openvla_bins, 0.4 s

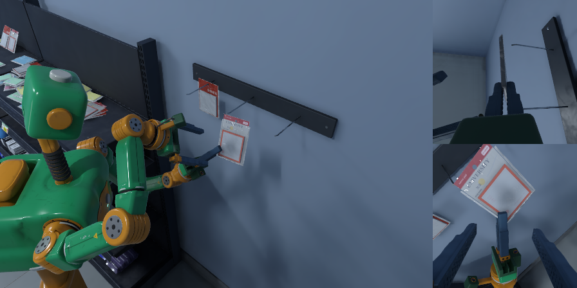R -41 8 867, 65 18 74, 13 93 -34, 80. L 8 15 926, 66 -44 -61, 61 -15 78, 5. Camera 1873, 0 -78 -63

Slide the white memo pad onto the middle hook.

128 128 128 128 128 128 255 106 111 150 128 128 128 0
